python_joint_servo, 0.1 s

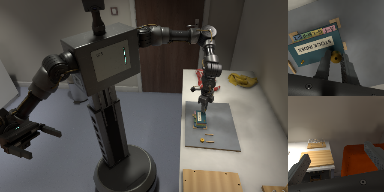R joints -11 50 60 131 -63 11 -113, 433 -450 1304, 87 49 -7, 49 -83 27, 110. L joints 85 57 -114 104 -63 -9 146, 443 417 934, 0 0 -100, -18 98 0, 21. Torso joints 874. Base. Camera 974 -445 1778, -64 48 -60, 64 77 -7
right.servo_j([-0.184, 0.866, 1.045, 2.287, -1.096, 0.184, -1.976])
right.gripper.move(0.110)
left.servo_j([1.491, 1.000, -1.997, 1.821, -1.100, -0.160, 2.540])
left.gripper.move(0.021)
torso.move(0.874)
base.move(0.000, 0.000, 0.000)

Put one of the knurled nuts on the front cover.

left.servo_j([1.486, 0.998, -1.997, 1.816, -1.096, -0.161, 2.536])
left.gripper.move(0.011)
